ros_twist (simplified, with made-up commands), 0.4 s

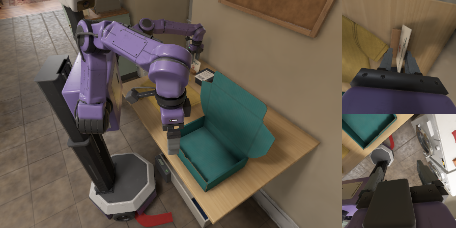R 334 -436 380, 0 0 -100, 0 -100 0, 94. L 610 449 81, -6 -3 -100, 92 38 -7, 35. Base. Camera 294 -770 795, 9 70 -71, 99 -12 0

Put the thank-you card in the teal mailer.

right_twist: {linear: {x: 0.000, y: 0.000, z: 0.000}, angular: {x: 0.00, y: 0.00, z: 0.00}}
right_gripper: {position: 0.094}
left_twist: {linear: {x: 0.000, y: 0.000, z: 0.000}, angular: {x: 0.00, y: 0.00, z: 0.01}}
left_gripper: {position: 0.027}
cmd_vel: {linear: {x: 0.000, y: 0.000}, angular: {z: 0.000}}
